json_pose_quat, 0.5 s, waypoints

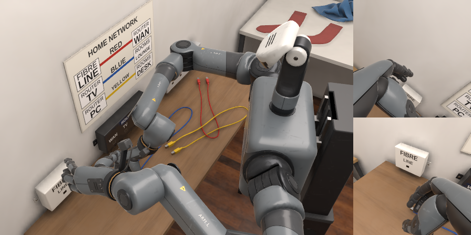R 464 128 109, -8 45 -89, 96 -20 -18, 25, tips 17 26 124, 25 67 124, 6 68 124, -13 40 67. L 493 247 366, 28 -82 -49, -91 -39 13, 96, tips 17 13 122, 29 -106 123, 6 -107 125, -18 -107 121. Base. Camera 188 758 1077, 14 -69 -71, -98 -19 0
{"right": {"position": [0.464, 0.128, 0.109], "rotation": [0.208, -0.766, -0.597, -0.113], "gripper": 0.025, "thumb": [0.017, 0.026, 0.124], "index": [0.025, 0.067, 0.124], "middle": [0.006, 0.068, 0.124], "ring": [-0.013, 0.040, 0.067]}, "left": {"position": [0.493, 0.247, 0.366], "rotation": [0.324, 0.740, -0.445, 0.387], "gripper": 0.096, "thumb": [0.017, 0.013, 0.122], "index": [0.029, -0.106, 0.123], "middle": [0.006, -0.107, 0.125], "ring": [-0.018, -0.107, 0.121]}, "base": [0.000, 0.000, 0.000]}

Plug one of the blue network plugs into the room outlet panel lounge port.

{"right": {"position": [0.523, 0.084, 0.060], "rotation": [0.082, -0.792, -0.596, -0.106], "thumb": [0.017, 0.027, 0.123], "index": [0.025, 0.067, 0.125]}, "left": {"position": [0.493, 0.246, 0.366]}}
